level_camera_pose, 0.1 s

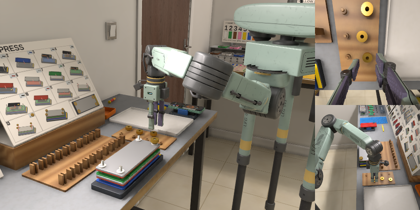R 2 396 1019, 0 100 0, 46 0 89, 35. Base. Camera 1306, 1 31 95, 100 -3 0
R500599505500600500546500589035 B500500500

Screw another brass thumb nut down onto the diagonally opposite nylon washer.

R500600505500600500546500589035
